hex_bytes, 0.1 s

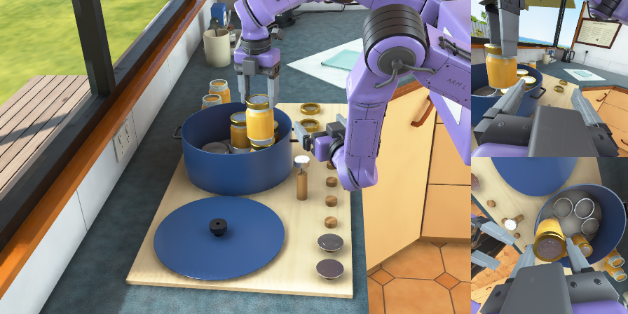R 19 576 1219, 1 100 0, -89 0 45, 61. L 154 631 1178, -25 0 97, 97 0 25, 94. Base. Camera 817, -3 51 86, 100 6 0

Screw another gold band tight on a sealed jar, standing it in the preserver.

8158A47FE8097F757E769800800800800800800003800800800
